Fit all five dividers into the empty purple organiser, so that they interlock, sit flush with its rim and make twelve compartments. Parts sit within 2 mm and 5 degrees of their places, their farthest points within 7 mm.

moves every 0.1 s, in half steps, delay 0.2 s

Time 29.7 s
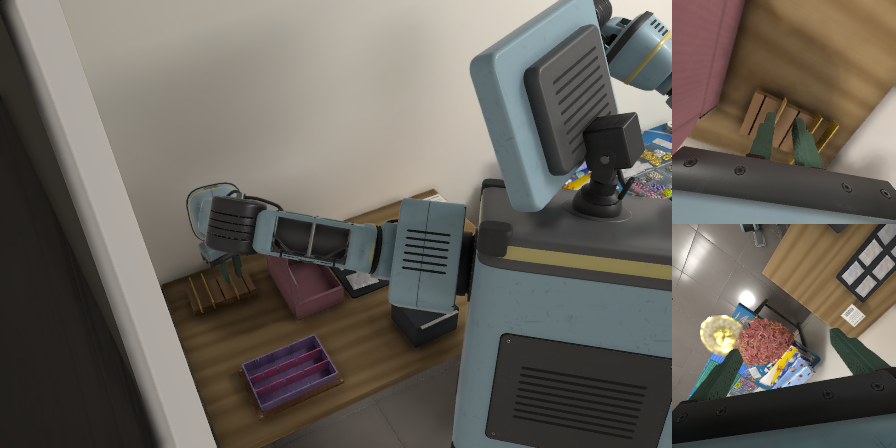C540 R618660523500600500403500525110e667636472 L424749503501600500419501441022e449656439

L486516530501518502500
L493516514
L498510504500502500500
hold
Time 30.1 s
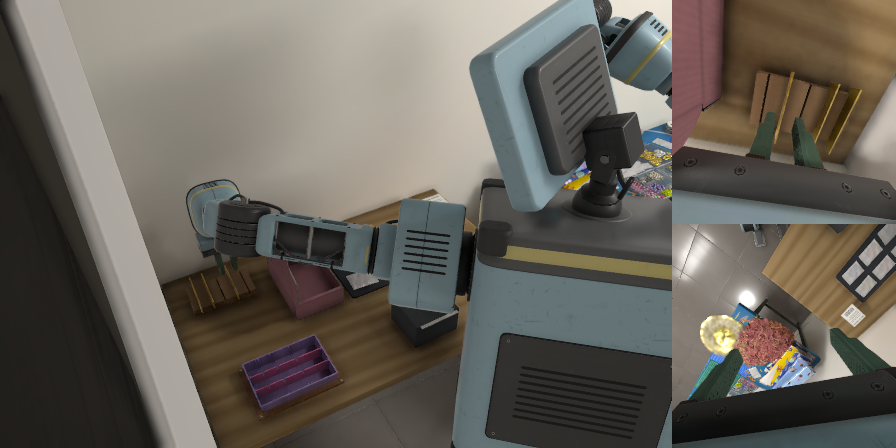C540 R618660523500600500403500525110e667636472 L420752512501600500410501457022e450665448

hold
L500516500
L500530500
L501540502
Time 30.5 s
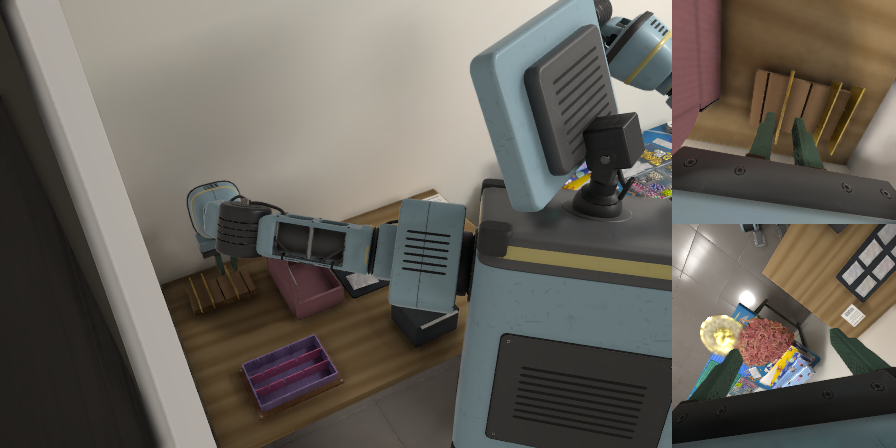C540 R618660523500600500403500525110e667636472 L420753512501600500410501457022e450666449

L500542500
L500534500
L500520500
L500508500
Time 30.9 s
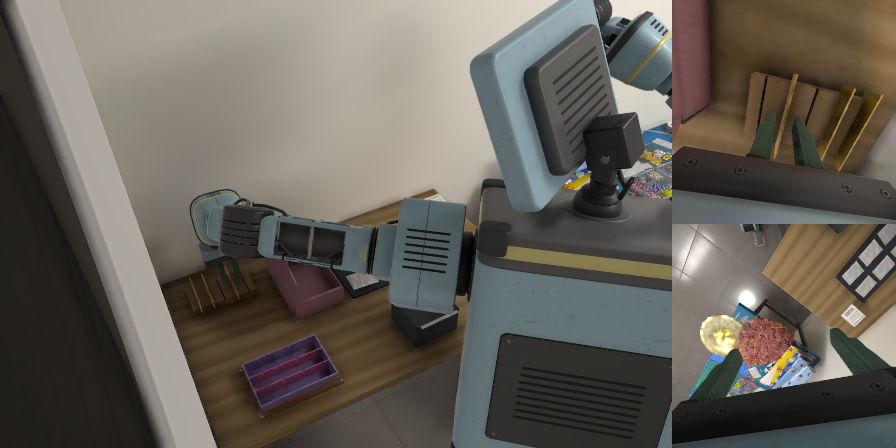C540 R618660523500600500403500525110e667636472 L420762512501600499410501457022e450670452

hold
hold
L500500500500500500478
hold
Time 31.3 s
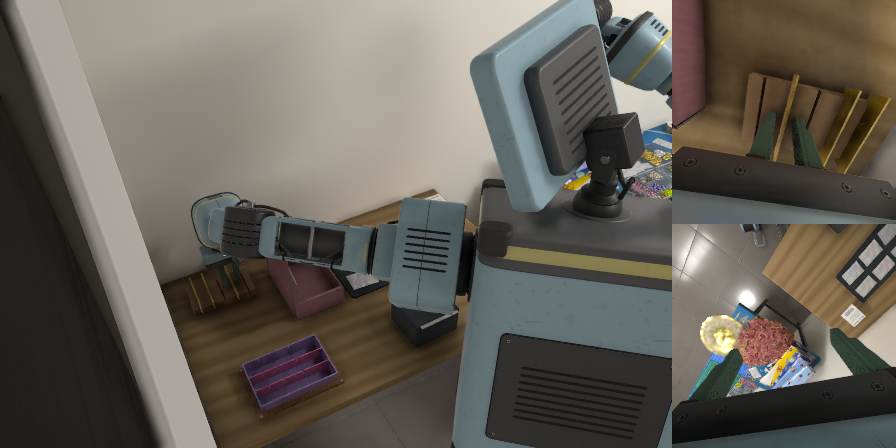C540 R618660523500600500403500525110e667636472 L420764512501600500410501457022e451671453

hold
hold
hold
hold
